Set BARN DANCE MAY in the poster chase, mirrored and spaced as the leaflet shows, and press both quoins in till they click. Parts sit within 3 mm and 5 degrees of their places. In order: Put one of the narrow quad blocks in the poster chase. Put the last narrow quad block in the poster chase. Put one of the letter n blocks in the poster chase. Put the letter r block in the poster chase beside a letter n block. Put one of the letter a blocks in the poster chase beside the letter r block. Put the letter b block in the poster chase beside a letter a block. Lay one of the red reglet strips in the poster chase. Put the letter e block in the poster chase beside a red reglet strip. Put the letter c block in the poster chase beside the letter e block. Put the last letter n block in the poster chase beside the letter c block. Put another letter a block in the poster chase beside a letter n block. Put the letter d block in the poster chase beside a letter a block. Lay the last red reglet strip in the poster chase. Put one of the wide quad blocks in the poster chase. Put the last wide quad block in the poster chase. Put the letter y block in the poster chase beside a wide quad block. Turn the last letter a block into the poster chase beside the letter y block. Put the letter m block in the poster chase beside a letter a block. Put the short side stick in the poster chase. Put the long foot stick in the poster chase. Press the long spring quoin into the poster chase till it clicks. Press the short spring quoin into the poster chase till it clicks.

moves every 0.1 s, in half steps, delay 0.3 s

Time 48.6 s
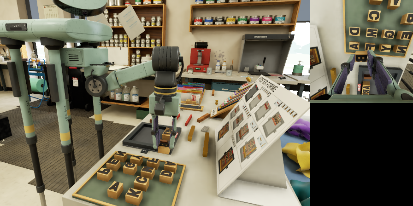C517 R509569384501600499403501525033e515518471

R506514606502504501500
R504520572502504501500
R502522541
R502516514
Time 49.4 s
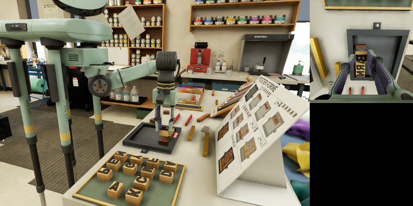C517 R511574419500600500405500531033e515522509

R498508499
R498516499
R498522499
R500524500
R500524500
R502522501
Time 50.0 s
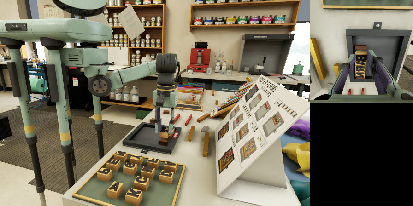C517 R511576418500600500405500531033e515523508

R504514501
R506506502
R506502502
R502502501500500500510
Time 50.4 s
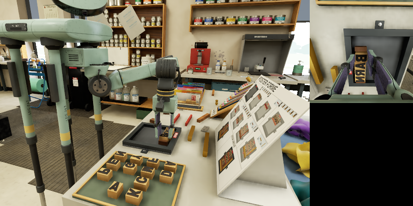C517 R511580419500600500405500531033e516525509

R500500500500500500504
hold
hold
hold
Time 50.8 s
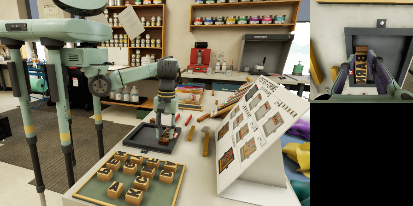C517 R512581419500600500405500531034e516525509

hold
R500490500
R502478501500500500483
R502466507
R506460519
R513464547500502500500
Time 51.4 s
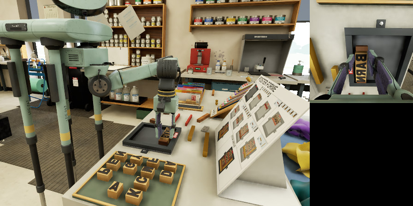C517 R512580419500600500405500531037e516525509

R521474576
R529484601502502501500
R533492619502504501500
R536498626
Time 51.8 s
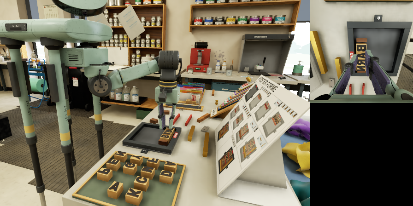C517 R514573425500600500405500531020e514522514

R536500629500504500500e430502608
R537502627e423496597
R536506626502502501500
R531514610502502501500
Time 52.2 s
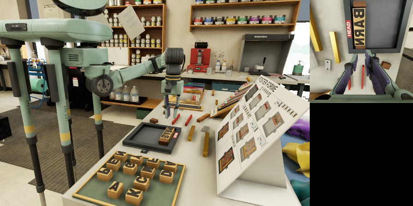C517 R520571447500600500406500533020e505525535

R528522590e446508552
R515526554503502500500e461484529
R507526525e478484513
R502520507
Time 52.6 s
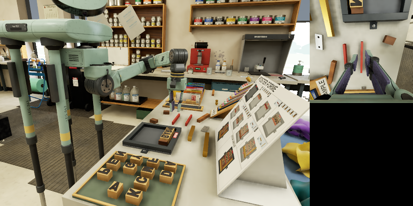C517 R528573475500600499406500535020e490528553

R502508501
hold
hold
hold
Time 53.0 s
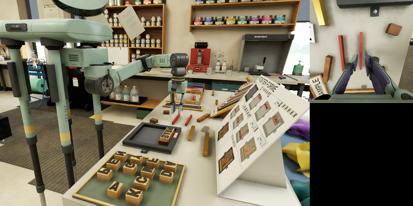C517 R529577480500600500407500536020e484526557

R501510498
R501520496
R501526496
R500528497
R500528500
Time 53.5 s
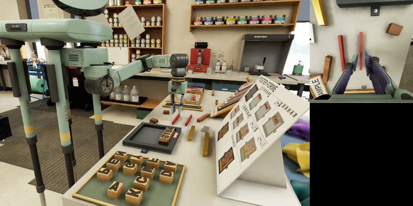C517 R529579480500600500407500536020e484526557

R500526500
R500516500
hold
hold
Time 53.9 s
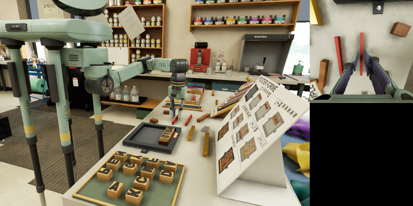C517 R529584479500600500407500536020e485529558

R500500500500502500486
hold
hold
hold
hold
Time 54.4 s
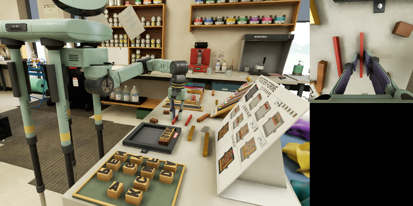C517 R529586479500600500407500536020e485530558

hold
hold
hold
R500482500
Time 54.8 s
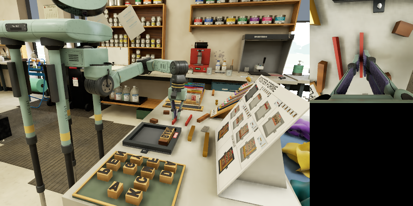C517 R529586479500600500407500536008e485530558

R500464500
R498454496
R494456488
R485462469500498500500
R475470449
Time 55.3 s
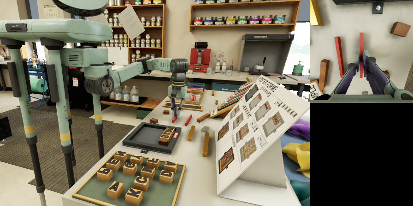C517 R529582479500600500407500536008e485529557

R463480425500498500500
R456488408500496500500
R451494399
R448498392499496502500
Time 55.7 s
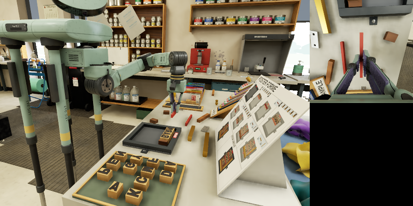C517 R526574473500600500407500536008e487523554

R448502392
R450504396498496499500e556494415
R457508411e553514422
R463514425497498500500e543518432
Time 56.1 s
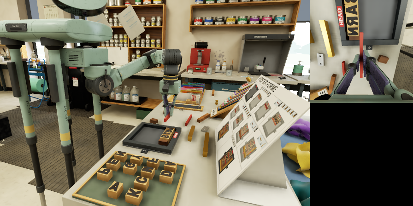C517 R516573453500600501406500533008e498517541

R479518454499498502500
R488520479
R496514492
hold
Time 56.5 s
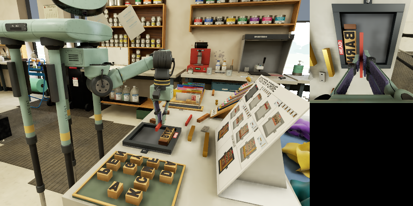C517 R507574434500600500405500531008e508518524

hold
hold
hold
hold
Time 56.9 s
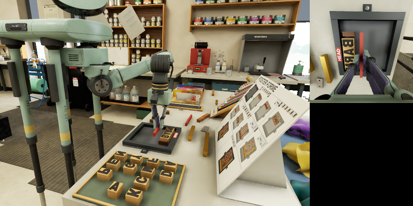C517 R506577431500600500405500531008e510518521

R499510502
R499520502
R500528500
R500528500
R500524500
R500518500500500500504
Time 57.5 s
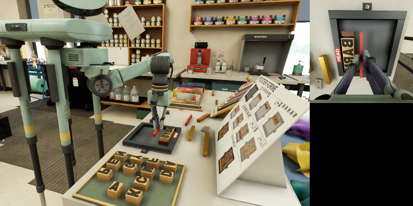C517 R506579431500600500405500531008e510519521

R500508500
hold
hold
hold
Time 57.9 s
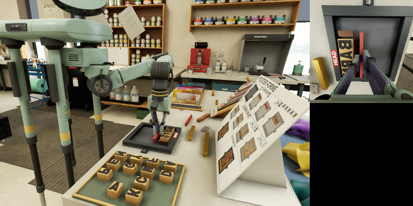C517 R506584431500600500405500531008e511521521

hold
R502486501
R499474502
R488474506
R477484508
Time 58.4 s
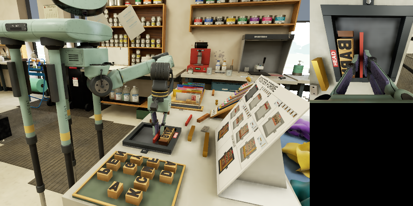C517 R506584431500600500405500531012e511522521

R471496509
R471508509
R482524507
R493534502
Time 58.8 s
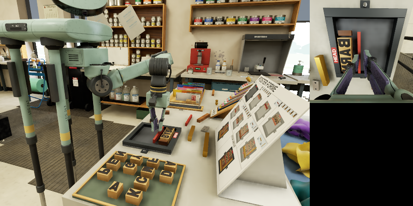C517 R504580432500600500405500531012e509519522

R504528498
R511514496
R515504496
R516500495
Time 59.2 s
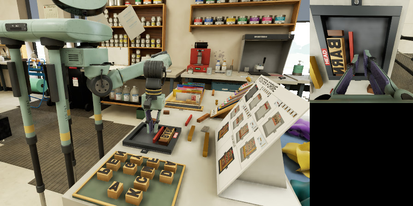C517 R500584433500600500405500531012e509520523

R520500493
R520500493
R516500495
R512500497
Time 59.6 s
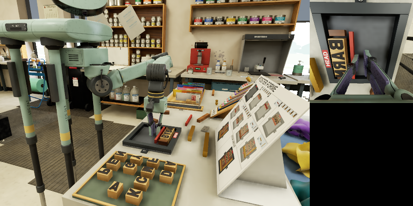C517 R502586432500600500405500531012e510522522

R504504498
R497506500
R494504501
R496504502
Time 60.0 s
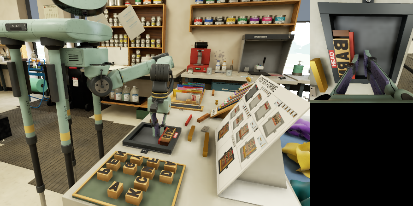C517 R506586431500600500405500531012e511522521

hold
hold
R497474500
R497444500500500500529
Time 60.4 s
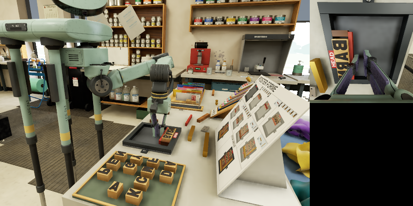C517 R506586431500600500405500531012e511522521

R495434494
R487446480
R473462455
R457472433e524496423
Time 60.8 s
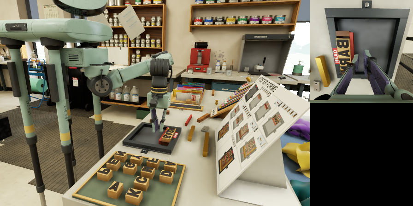C517 R505579431500600500405500531013e510520522

R443484413e533512395
R433492396
R429498388
R426498385e507502363
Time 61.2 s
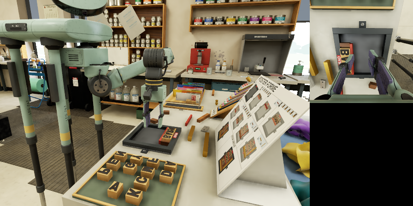C517 R498571421500600500405500531041e511515513

R428500389e503522362
R429504390e491516368
R434506398
R444508414
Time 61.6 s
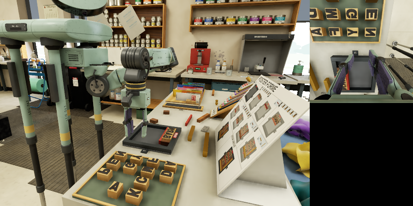C517 R484570398500600501405500531041e515515486

R466512442
R481516468
R492512487
hold
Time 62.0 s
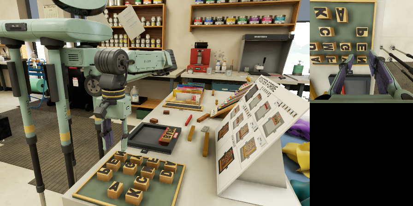C517 R471572378500600501405500531041e511517461

hold
hold
hold
R503510500
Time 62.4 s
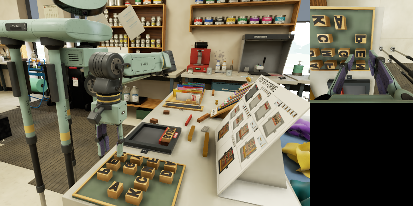C517 R469574376500600500405500531041e510518456

R506520499
R504526501
R502528501
R500526500
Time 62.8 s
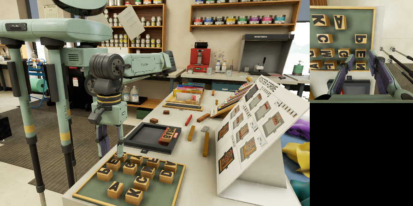C517 R470575376500600500405500531041e510518456

R500522500
R500512500
hold
hold
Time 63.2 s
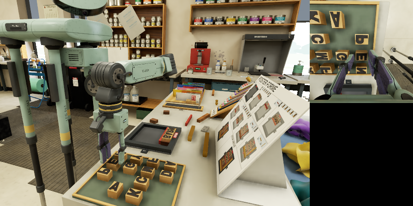C517 R470580376500600500405500531041e511521456

R500500500500500500487
hold
hold
hold
hold
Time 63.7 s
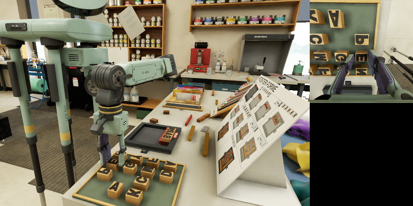C517 R470581376500600500405500531039e511521456

hold
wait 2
R500482500
R502464501
R506454509
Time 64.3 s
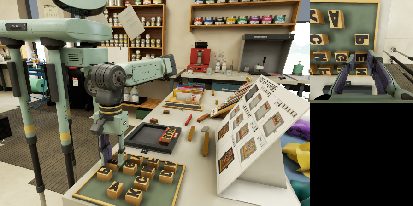C517 R470581376500600500405500531033e511521456

R512456521
R525466546
R542476571
R554486595
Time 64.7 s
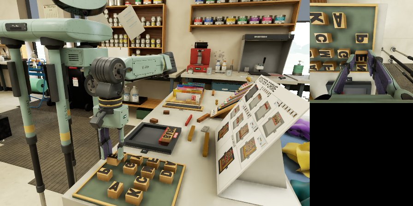C517 R471576376500600500405500531033e511519457

R562492608
R564498612
R563500614
R563502614e499528626
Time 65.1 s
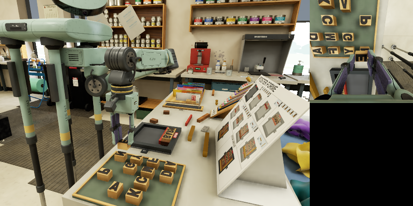C517 R478570390500600499405501531033e514516473

R566502616
R565502613
R562502611
R555508601e461512606
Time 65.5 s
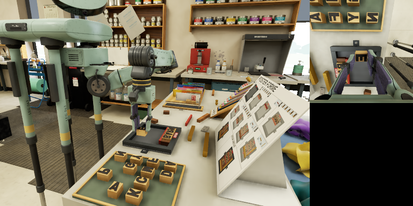C517 R491570413500600499405501531033e516520500

R547514585e456494589
R531518553e469494555
R517520528
R507514510
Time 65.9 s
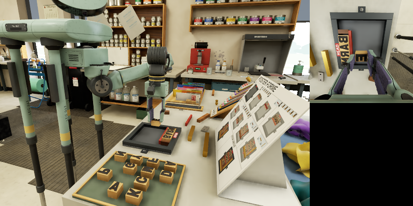C517 R503570434500600499405500531033e510526525

R502506504
hold
hold
hold
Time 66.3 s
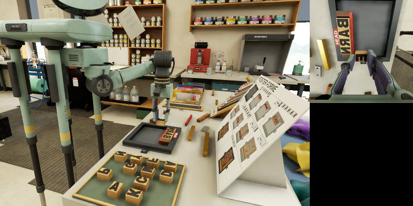C517 R509574444500600500405500531033e506526533

R500508497
R500516497
R500524497
R500526500
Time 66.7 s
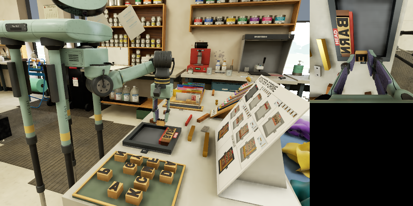C517 R508574444500600500405500531033e506526533

R500524500
R499520502
R500512503
R502506504
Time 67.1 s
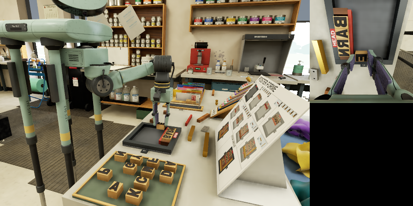C517 R508579443500600500405500531033e506528533

R502502504
R502502501500500500510
R500500500500500500504
R500500500
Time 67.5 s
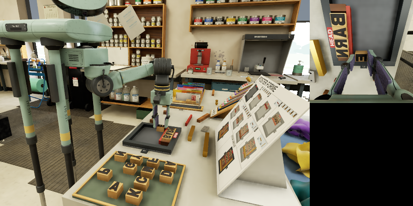C517 R509581444500600500405500531033e506529534

hold
hold
hold
R500488500
R500476500500500500504
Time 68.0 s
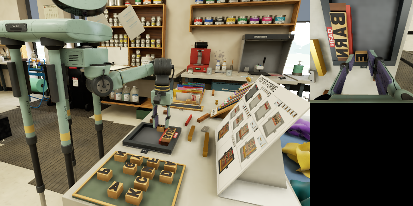C517 R509581444500600500405500531037e506529534

R499464494
R498462483
R492464457
R488472429
R484482401
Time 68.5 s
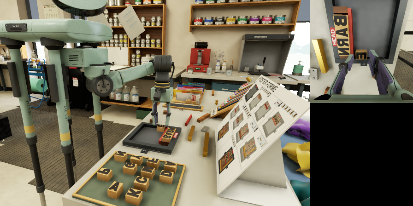C517 R509577444500600500405500531041e506527534

R481492384
R478496372
R478500369
R478500369498498499500
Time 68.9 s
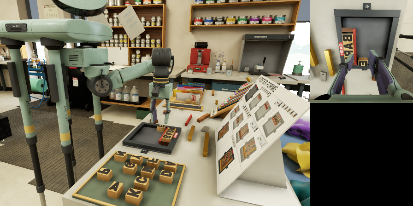C517 R507571434500600500405500531041e511522520

R478500369
R478500372
R478500372
R478502372
